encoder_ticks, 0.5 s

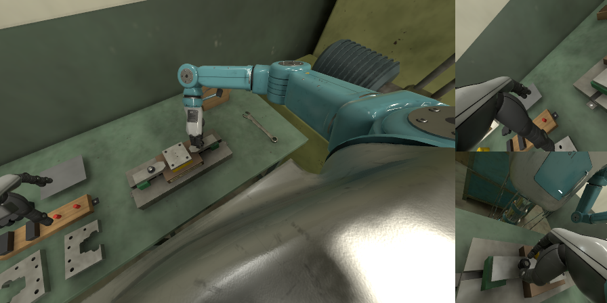R joints 71 28 -80 72 109 -89 -101, 430 -133 961, -1 1 -100, -78 63 1, 14, tips 15 26 124, 15 68 125, 7 43 74. L joints 17 27 1 132 26 -105 17, 424 294 1051, 0 0 -100, -100 0 0, 96, tips 15 12 123, 21 -106 124, 4 -106 125. Torso joints 401. Base. Head -34 59. Camera 96 -37 1442, 42 -28 -86, -55 -83 0
2855,2367,1138,2865,3285,1036,899,14,15,26,124,15,68,125,7,43,74,2246,2357,2065,3547,2348,853,2245,96,15,12,123,21,-106,124,4,-106,125,401,0,0,2048,1665,2723

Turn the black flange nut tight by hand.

2899,2254,1072,2759,3239,876,614,13,15,29,123,16,64,124,7,43,74,2248,2357,2065,3548,2349,851,2245,96,15,12,123,21,-106,124,4,-106,125,400,0,0,2048,1665,2723
